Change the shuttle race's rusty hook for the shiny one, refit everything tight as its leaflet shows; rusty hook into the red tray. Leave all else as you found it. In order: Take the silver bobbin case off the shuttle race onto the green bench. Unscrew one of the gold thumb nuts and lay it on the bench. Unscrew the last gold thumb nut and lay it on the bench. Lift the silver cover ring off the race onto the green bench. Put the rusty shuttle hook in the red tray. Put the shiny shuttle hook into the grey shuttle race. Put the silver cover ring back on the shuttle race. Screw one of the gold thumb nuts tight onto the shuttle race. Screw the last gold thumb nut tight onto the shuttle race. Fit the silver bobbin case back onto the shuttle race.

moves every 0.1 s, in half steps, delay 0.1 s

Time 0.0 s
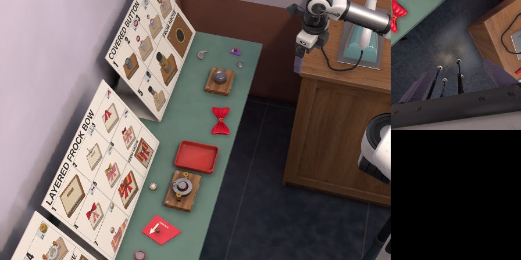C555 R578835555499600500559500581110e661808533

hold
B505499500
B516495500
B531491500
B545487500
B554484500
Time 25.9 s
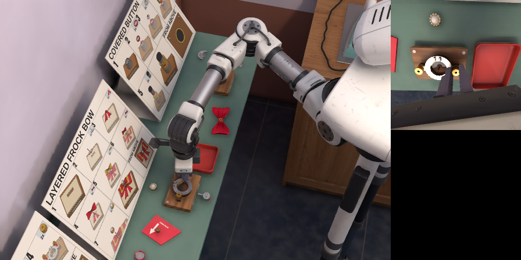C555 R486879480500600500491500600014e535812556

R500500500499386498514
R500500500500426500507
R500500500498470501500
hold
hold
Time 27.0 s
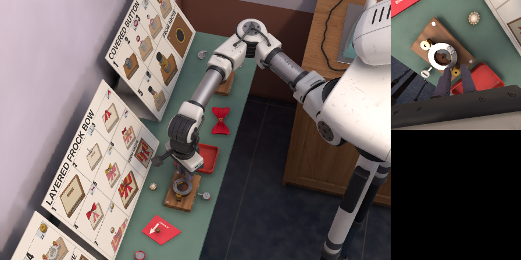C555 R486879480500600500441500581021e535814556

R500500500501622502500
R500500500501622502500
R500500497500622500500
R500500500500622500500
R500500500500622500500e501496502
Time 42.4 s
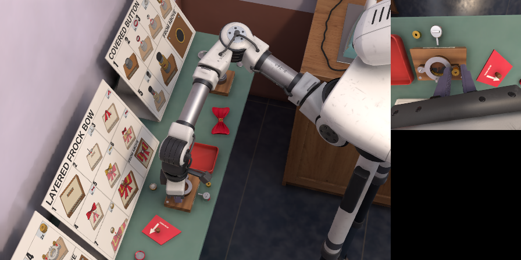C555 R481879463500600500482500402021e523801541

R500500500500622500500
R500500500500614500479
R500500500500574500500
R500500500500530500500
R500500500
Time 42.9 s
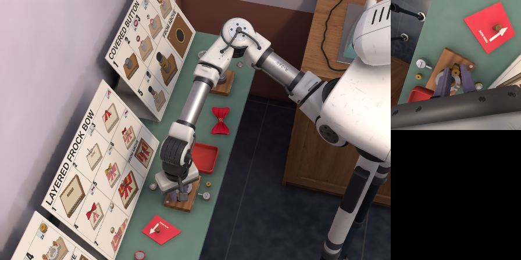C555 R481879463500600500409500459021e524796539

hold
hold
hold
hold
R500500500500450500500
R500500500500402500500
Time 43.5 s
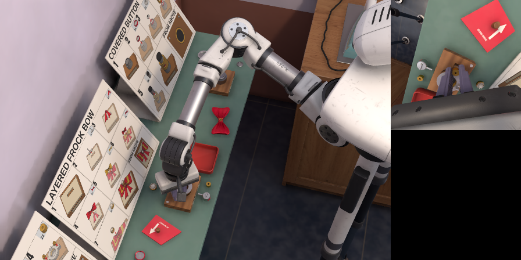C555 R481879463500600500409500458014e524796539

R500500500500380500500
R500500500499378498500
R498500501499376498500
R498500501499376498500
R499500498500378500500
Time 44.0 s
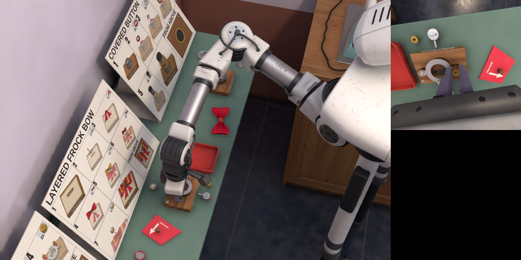C555 R481879463500600500494500400014e523801541

R499500498498378501500
R499500498497378500500
R499500498497378500500
R499500498499376498500
R499500498499376498500
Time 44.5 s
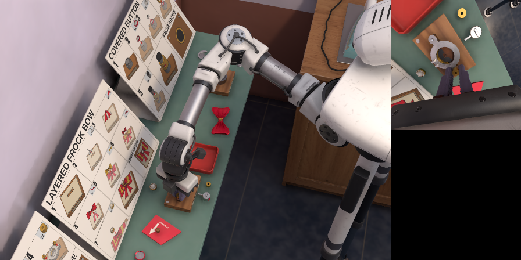C555 R481879463500600500586500449014e523806542

R499500498497378500500
R499500498497378500500
R500500497497376500500
R500500497499376498500
R500500497499376498500
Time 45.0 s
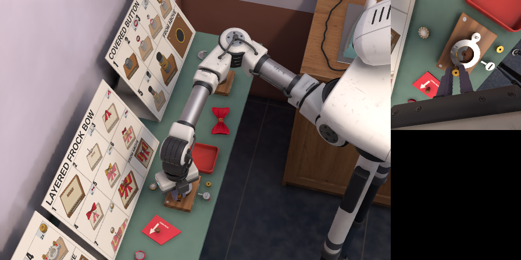C555 R481879463500600500584500554014e523809543

R500500497499378498500
R502500499499378498500
R502500499499376498500
R502500499499376498500
R502500499499378498500
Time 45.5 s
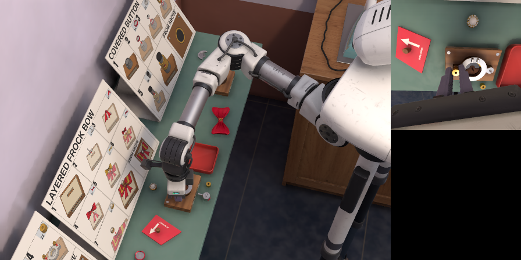C555 R481879463500600500490500600014e522812543

R502500499499378498500
R500500500499384498514
R500500500500426500507
R500500500500470500500
hold
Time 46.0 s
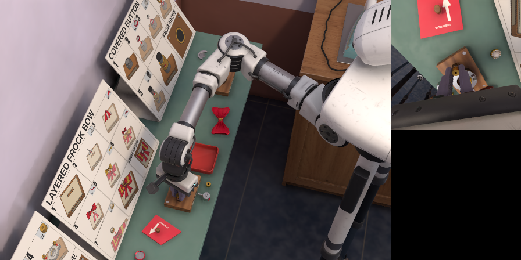C555 R481879463500600500417500556014e522814543

hold
hold
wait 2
R500500500500550500500e500502500
R500500500500598500500
R500500500500622500500
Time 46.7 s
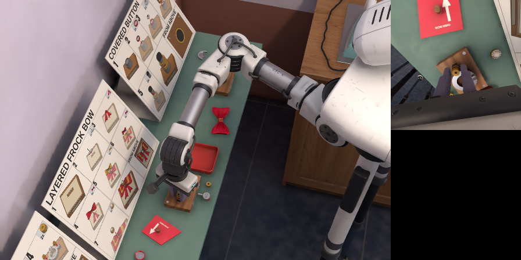C555 R481879463500600500424500565021e522814543

R500498500501622502500
R500500500501622502500
R500500500500622500500
R500500500500624500500e500496500
R500500500500624500500
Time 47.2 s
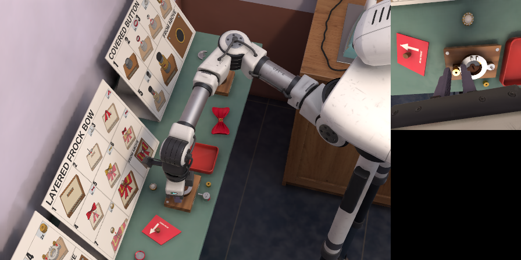C555 R481879463500600500523500597021e522812543

R502500499500622500500
R501500502500622500500
R500500500501624502500
R500500500501624502500
R500500500500622500500
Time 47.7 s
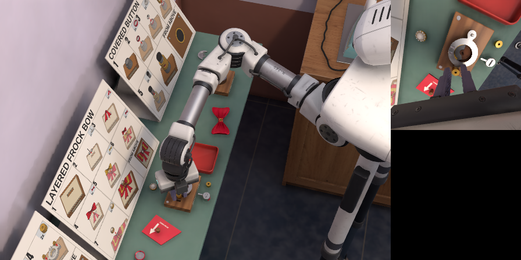C555 R481879463500600500597500523021e523809543

R500500500500622500500
R500500500500622500500
R500500500501622502500
R500500500503624500500
R500498500500624500500
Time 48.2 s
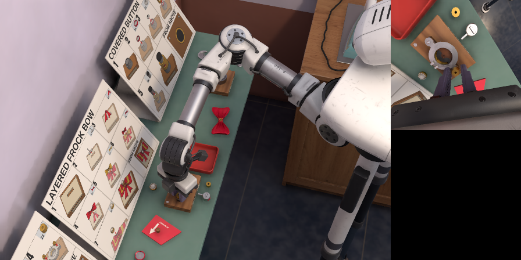C555 R481879463500600500565500424021e523805542

R500500500500622500500e503490500
R501500502500622500500
R500500500501624502500
R500500500503624500500
R500500500502622499500
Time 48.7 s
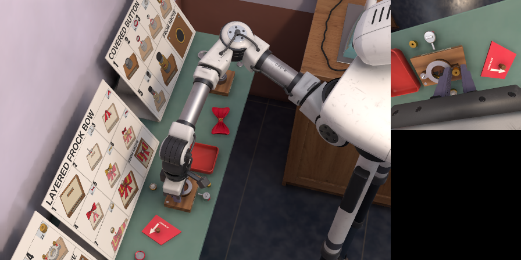C555 R481879463500600500461500408021e523801541

R500500500500614500479
R500500500500574500500
R500500500500530500500
R500500500
hold
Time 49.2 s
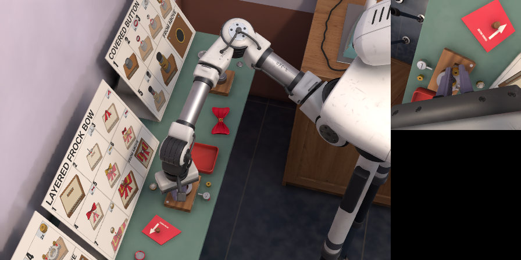C555 R481879463500600500408500461014e523796539

hold
R500500500500450500500
R500500500500402500500
R500500500500378500500
R500500500499378498500
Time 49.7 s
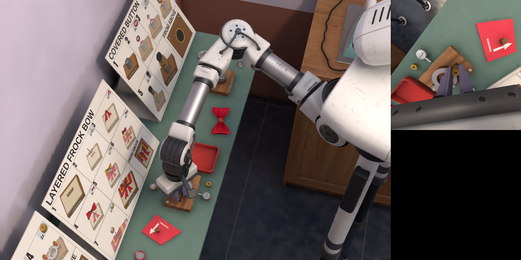C555 R481879463500600500434500425014e523798540

R500500500499378498500
R500500500499378498500
R500500500497376500500
R500500500497376500500
R500500500499378498500
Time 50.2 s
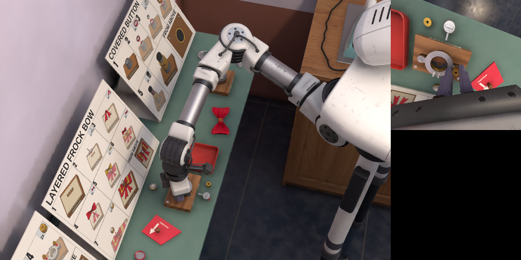C555 R481879463500600500537500407014e523803542

R499500498500378500500
R499500498499376498500
R499500498497376500500
R500500500497378500500
R500500500499378498500
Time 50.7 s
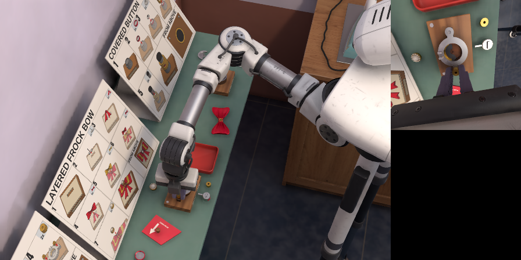C555 R481879463500600500600500491014e522807542

R500500500499376498500
R500500497499376498500
R502500499499378498500
R502500499499378498500
R500500500499378498500
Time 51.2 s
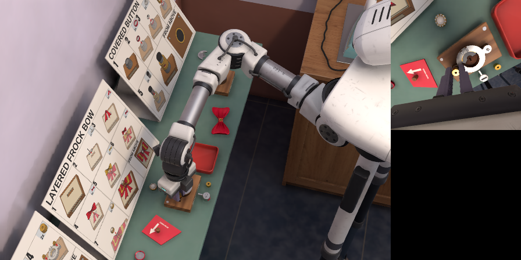C555 R481879463500600500554500584014e522811543

R500500500499376498500
R500500500499376498500
R502500499500378500500
R500500500500378500500
R500500500499384498515
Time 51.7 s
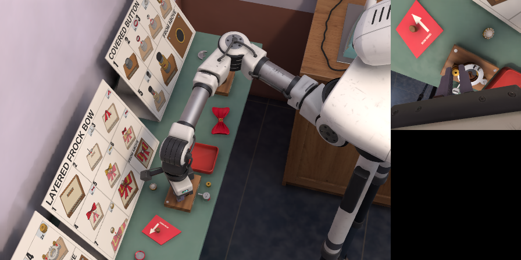C555 R481879463500600500449500586014e522813543

R500500500499426498507
R500500500500470500500
hold
hold
hold
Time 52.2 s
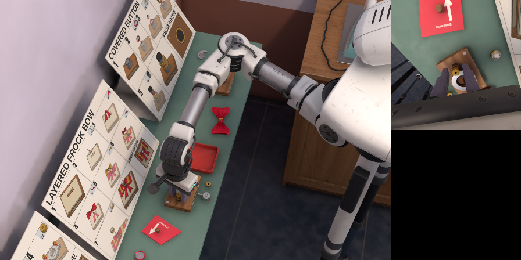C555 R481879463500600500417500555023e522814543

hold
hold
R500500500500550500500
R500500500500598500500e500500500
R500498500500622500500
R500500500500622500500
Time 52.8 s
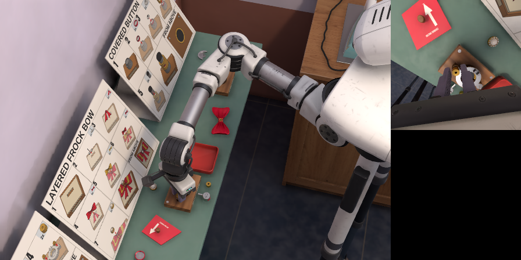C555 R481879463500600500449500586021e522814543

R500500500501624502500
R500500500501624502500
R502498499500622500500
R500500500500622500500
R500500500500622500500
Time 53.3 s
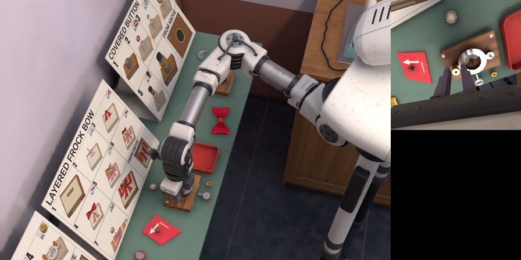C555 R481879463500600500544500590021e522811543

R500500500500622500500e500492497
R500500500501624502500
R500500500501624502500
R500500500500622500500
R500500500500622500500
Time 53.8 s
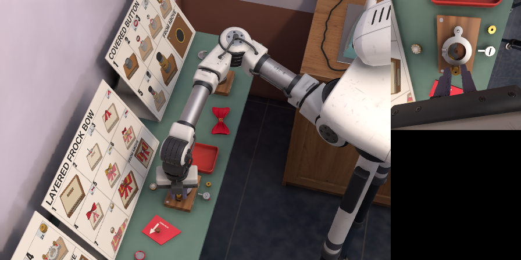C555 R481879463500600500600500490021e523808543

R500500500500624500500e500490497
R500500500501622502500
R500500500501622502500
R500500500500622500500
R500500500500624500500
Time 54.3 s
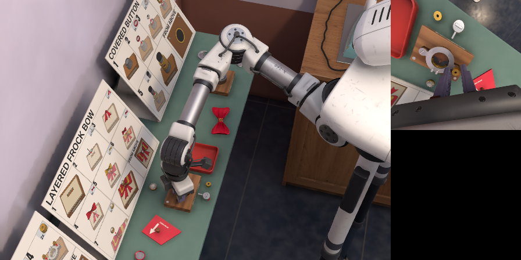C555 R481879463500600500537500407021e523804542

R500500500502624499500
R500500500503622500500
R500500500501622502500
R500500500501622502500e503482497
R500500500500624500500
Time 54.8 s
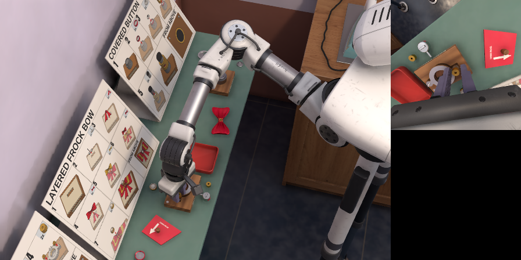C555 R481879463500600500442500418021e523799540

R500500500500624500500
R500500500500614500479
R502500499500574500500
R500500500
hold
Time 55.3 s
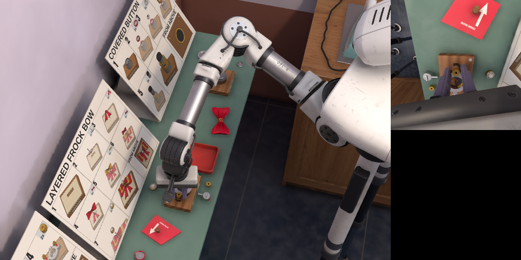C555 R481879463500600500400500503020e524794539

hold
hold
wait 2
R500500500500452500500
R500500500500404500500
R500500500500380500500
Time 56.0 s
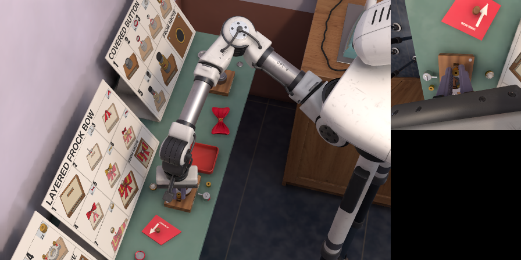C555 R481879463500600500400500492014e524794539

R500498500499378498500
R500498500499378498500
R500498500500378500500
R500498500500378500500
R500498500499376498500
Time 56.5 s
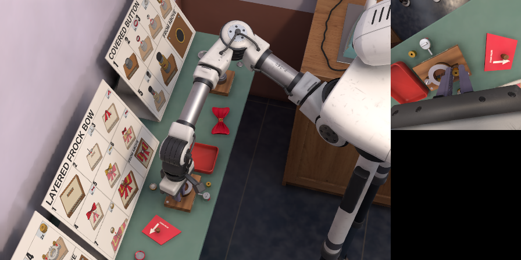C555 R481879463500600500461500408014e523800541

R500498500499376498500
R499498498497378500500
R499498498497378500500
R499498498497378500500
R499498498497378500500
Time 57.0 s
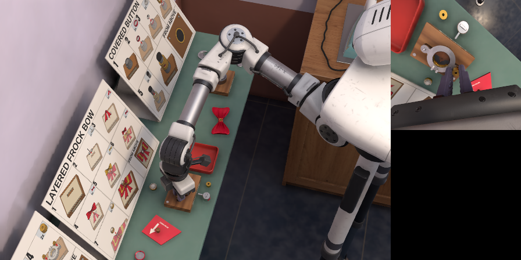C555 R481879463500600500564500423014e523805542

R499498498497378500500
R500498497497378500500
R500498497499376498500
R500498497499376498500
R500498497499378498500
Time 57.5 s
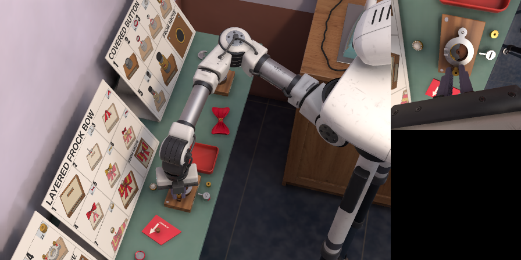C555 R481879463500600500598500522014e522809543

R500498497499378498500
R502498499499378498500
R502498499499378498500
R502498499499376498500
R502496499499376498500
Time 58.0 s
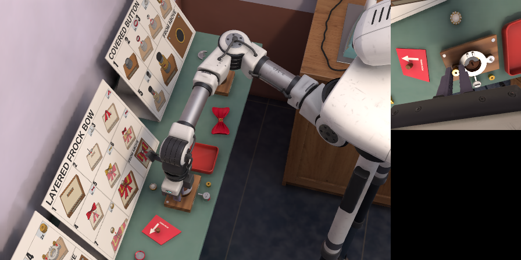C555 R481879463500600500525500597014e522812543

R502496499499376498500
R502494499499376498500
R502494499499382498500
R500496500500424500500
R500500500500470500500
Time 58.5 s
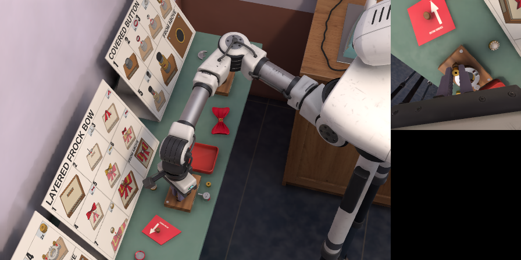C555 R481878463500600500425500566014e522814544

hold
hold
R500488500
R499478496500508500500
R499480473500550500500
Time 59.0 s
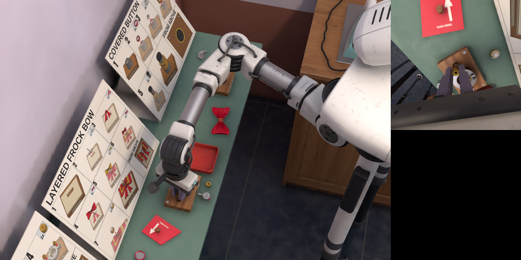C555 R481878463500600500417500556014e522814544

R499492447500596500500
R497508438503620500500e465498454
R496522447501616502500e468506454
R498542468500574500500
R500554487498530501500
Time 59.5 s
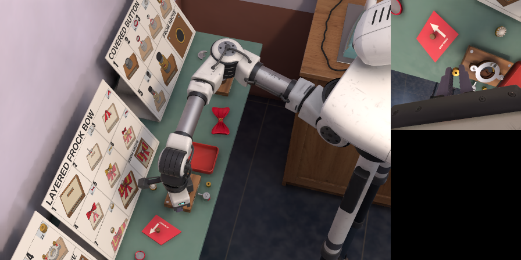C555 R481876452500600501479499598014e516812535

R500552497
R500542500
R498526501
R500514500500500500515
R500504500500500500510
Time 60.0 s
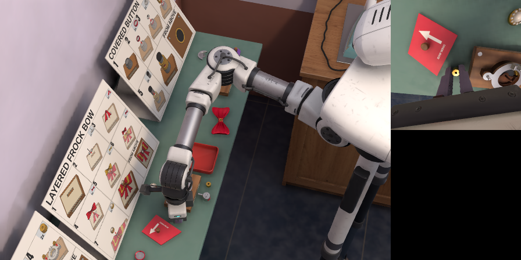C555 R481887450500600500492500600014e515818533

hold
hold
hold
hold
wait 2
R500486500
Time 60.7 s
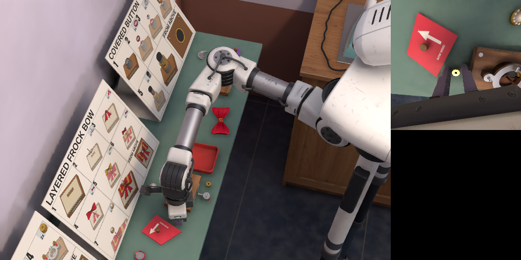C555 R481888450500600500492500600024e515818533

R500470500
R500448500
R501438504500502500540
R505444529500514500540
R509462557500528500540
